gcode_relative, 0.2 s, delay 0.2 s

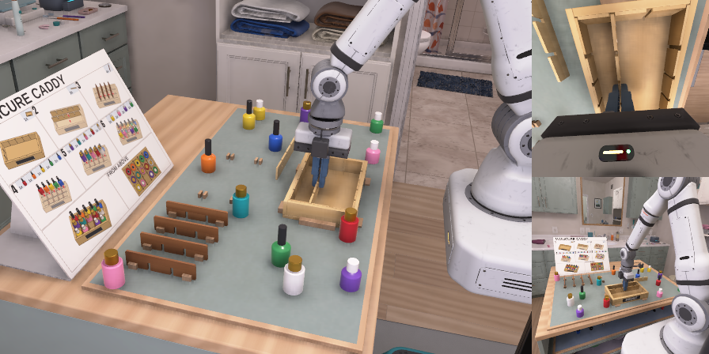R 447 56 43, 0 -1 -100, -100 1 0, 3. Base. Camera 336 1026 601, 20 -84 -50, -97 -25 4

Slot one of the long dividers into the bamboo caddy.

G91 G1 X0.0 Y0.0 Z-1.2 A0.0 B0.0 C0.0 S16.2
